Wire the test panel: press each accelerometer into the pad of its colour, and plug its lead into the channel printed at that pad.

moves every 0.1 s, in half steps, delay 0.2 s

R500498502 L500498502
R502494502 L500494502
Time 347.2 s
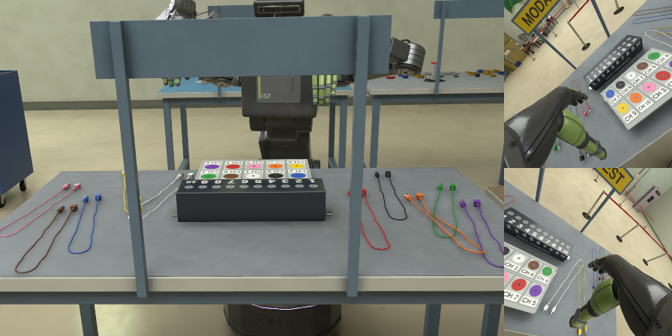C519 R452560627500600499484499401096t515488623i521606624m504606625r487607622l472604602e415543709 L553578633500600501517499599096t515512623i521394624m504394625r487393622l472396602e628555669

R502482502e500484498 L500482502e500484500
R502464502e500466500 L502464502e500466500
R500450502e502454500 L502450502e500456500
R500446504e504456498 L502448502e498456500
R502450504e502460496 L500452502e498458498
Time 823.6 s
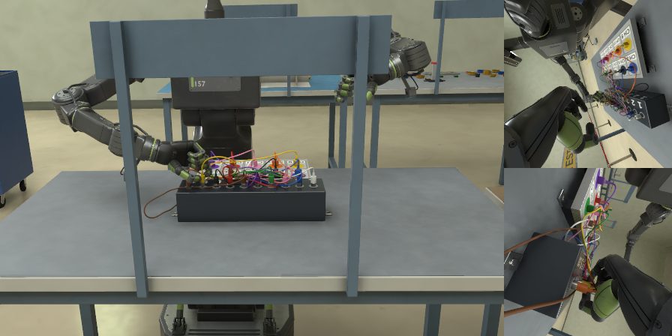C519 R472612557573544448559498581008t518530607i518563608m506544569r490540564l479539558e375576614 L563572580442550436574500433013t518473606i517433608m506457574r490460566l478461559e608544666

R498486502i500498500r500500501
hold
Ri500499500
R498498502498500500500
hold
Rt500504500i501495500
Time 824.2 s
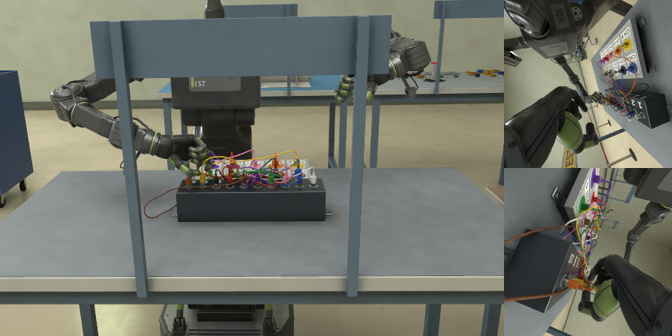C519 R472609557572545447559500581010t518529606i518565608m506543574r490540566l479539559e374573614 L563572580442550436574500433013t518473606i517433608m506457574r490460566l478461559e608544666

hold
R498500502t500504500i500495500
R498502502i500495500
Rt500502500i500495500
R500500502t500502500i501495500
R500500502t500503500i501495500
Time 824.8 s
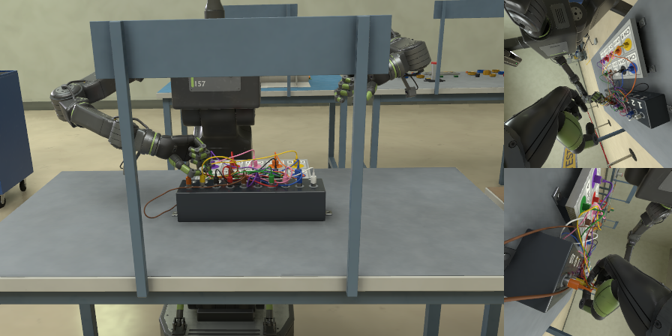C519 R472609557572544447559500581003t518533606i518559608m506544574r490540566l479539559e374573614 L563572580442550436574500433013t518473606i517433608m506457574r490460566l478461559e608544666

R498502502t500503500i501495500
R498504502t500501500i500495499
R498508502t500498500i500495499
R498514502t501502498i501497498
R496518500t501508496i501493496m500500497r500500498l500500498
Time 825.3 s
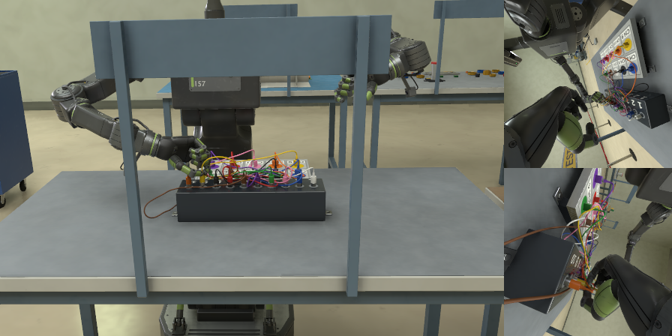C519 R472610557572544447559500581000t517536607i519554609m506544574r490540566l479539559e374574614 L563572580442550436574500433013t518473606i517433608m506457574r490460566l478461559e608544666

R494524500t502513493i502489492r500500497l501500497
R494528500t502514493i503488493m500500497
R494530500m500500497r500500497l501501497
Rm500500497r500500497
Rt503511494m500500497l500500498
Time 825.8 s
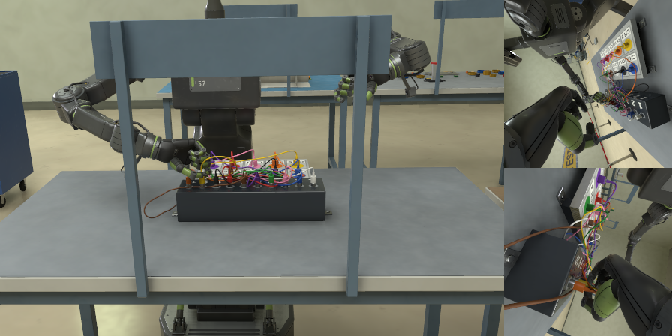C519 R473612557573544447559500581000t516536606i519553607m506544572r490540564l479539557e375575614 L564572580442550435574500433013t518473606i517433608m506457574r490460566l478461559e608544666

Rm500500497r500500497l500500498
hold
R492520501m500500498l500500498
R492510501t502506496i501494496m500500501r500500501l500500501
R492500501t501497500i499506500m500500505r500500503l500500503
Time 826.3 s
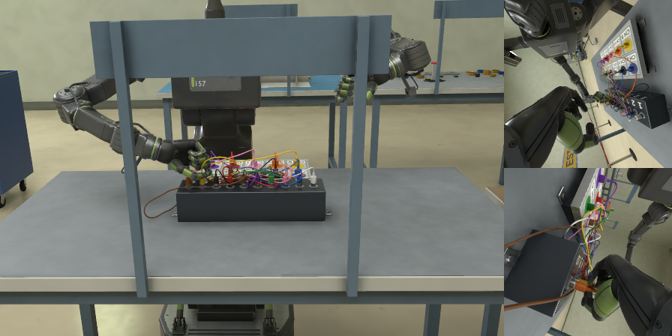C519 R473612556573544447559500581000t516537605i519553607m507544567r490540559l479540554e375575614 L564572580442550435574500433013t518473606i517433608m506457574r490460566l478461559e608544666

R492500501t501490502i498514501r500500504l500499503
R494500502500500500500t500488503i498515501m500500503l500500502
Ri498512500m500500502r500500502l500500502
R500492504t500497500i500504500m500500503r500500502
R500478504r500500502l500500502
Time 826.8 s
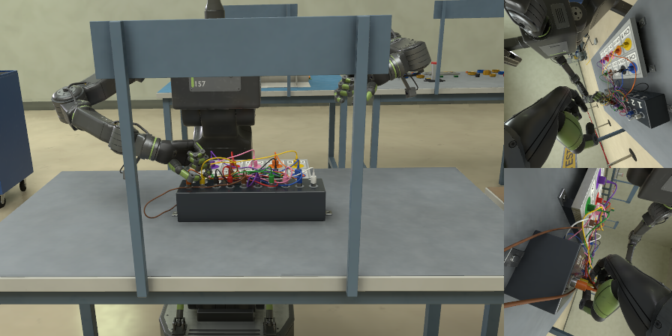C519 R472613556572545447559500581010t517529607i518565608m507544571r490540563l478539556e375575614 L563572580442550436574500433013t518473606i517433608m506457574r490460566l478461559e608544666

R496460504t500501498i500498500r500500502
R487438509t500500499l501500502
R479426514
R468430522
R462446529
